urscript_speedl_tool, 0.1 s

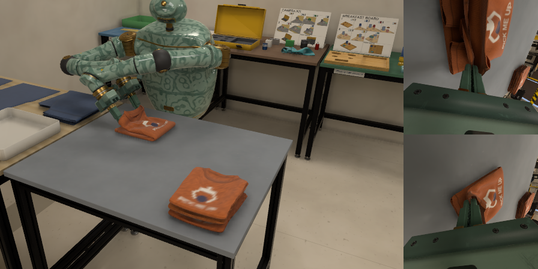R -262 632 1474, 50 76 -41, 70 -64 -33, 3. L -316 633 1347, 57 77 -27, 60 -62 -51, 2. Base. Camera 686, 1 45 89, 100 -3 0

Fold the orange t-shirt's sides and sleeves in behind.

speedl(in_tool([0.007, -0.020, 0.026, 0.00, 0.00, 0.00]), a=5) # right
rq_move(243) # right
speedl(in_tool([-0.006, -0.023, 0.026, -0.02, 0.04, -0.28]), a=5) # left
rq_move(255) # left
set_base([0.000, 0.000, 0.00])
